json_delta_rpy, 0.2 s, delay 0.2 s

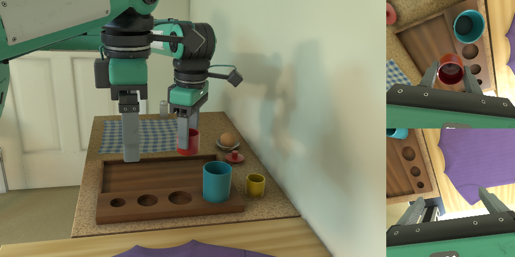R 456 -355 239, 0 0 -100, 0 -100 0, 110. L 579 -150 135, -2 1 -100, -49 -87 0, 49. Base. Camera 456 -858 462, 17 90 -39, 98 -17 3

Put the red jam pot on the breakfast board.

{"left": {"position": {"x": -4.4, "y": -13.7, "z": -28.0}, "grip": 0.36}}
